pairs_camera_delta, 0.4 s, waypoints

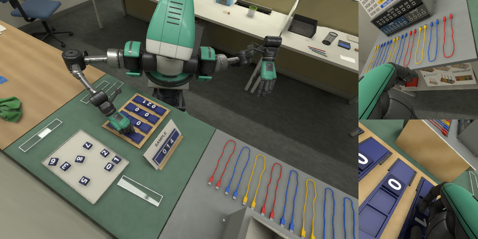R -281 56 924, -9 59 81, 87 45 -23, 15, tips 17 26 107, 17 66 108, 7 45 63, -10 43 56, -22 42 51. L 408 -169 920, -9 59 80, -1 -81 59, 96, tips 15 12 123, 21 -106 124, 4 -106 125, -13 -107 122, -28 -104 102. Base. Camera 821, 9 -59 -81

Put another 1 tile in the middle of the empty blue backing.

R: position x=+0 y=+0 z=+0 rotation rx=+0.0 ry=+0.1 rz=-0.1 grip=-1 thumb thumb_x=+0 thumb_y=-1 thumb_z=+0 middle middle_x=+0 middle_y=+0 middle_z=+0 ring ring_x=+0 ring_y=+0 ring_z=+0 little little_x=+0 little_y=+0 little_z=+0 | L: position x=+0 y=+0 z=+0 | base forward=+0 left=+0 turn_left=+0.0
